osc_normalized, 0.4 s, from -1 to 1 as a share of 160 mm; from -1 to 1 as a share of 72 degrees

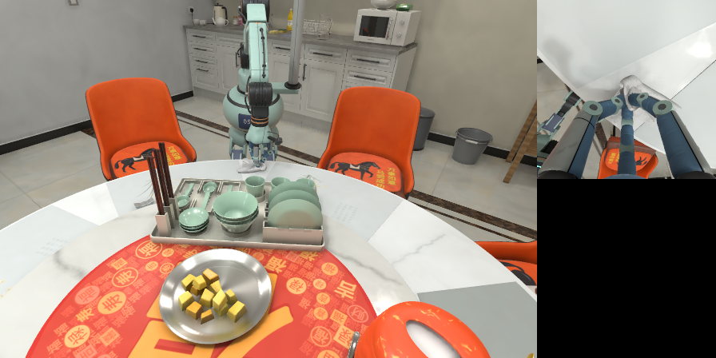R 531 38 28, 0 -1 -100, 27 -96 1, 2, tips 0 -6 147, 8 6 147, -8 6 148. Base. Camera 1498 46 569, -84 2 -54, 2 100 2

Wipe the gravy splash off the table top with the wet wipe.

[0.000, 0.002, -0.073, 0.003, -0.002, -0.001, 0.93, 0.000, 0.000, 0.000, 0.000, 0.000, 0.000, 0.000, 0.000, 0.000, 0.000, 0.000, 0.000]
